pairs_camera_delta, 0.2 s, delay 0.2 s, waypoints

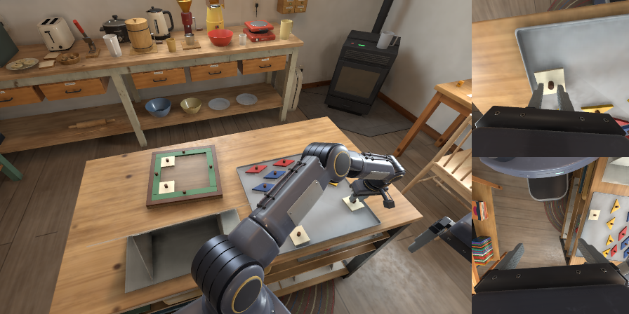R 355 200 368, 0 69 72, -47 -63 61, 110. L 482 167 895, -2 57 82, -100 6 -6, 27. Base. Head 62 46. Camera 803, 0 -69 -72

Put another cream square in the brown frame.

R: position x=+0 y=+0 z=+0 rotation rx=+0.0 ry=+0.0 rz=+0.0 | L: position x=-1 y=+7 z=+8 rotation rx=-0.6 ry=+0.0 rz=-0.2 grip=-19 | base forward=+0 left=+0 turn_left=+0.0 | head pan=-0.2 tilt=+0.1
